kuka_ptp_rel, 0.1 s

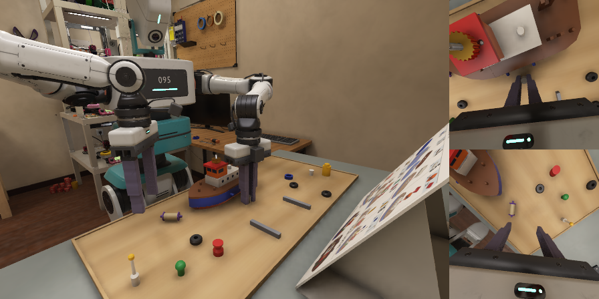R joints 117 54 -120 118 -79 77 19, 400 -244 919, 0 0 -100, 64 -77 0, 70. L joints 86 10 -96 76 -92 82 -126, 497 11 843, 0 0 -100, 20 98 0, 15. Torso joints 339. Base. Camera 837 -449 1161, -65 70 -29, 74 67 -3

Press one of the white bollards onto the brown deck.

L: PTP_REL {A1 0.32, A2 0.06, A3 0.19, A4 0.15, A5 0.23, A6 0.31, A7 0.05}
L: GRIP(0.1)
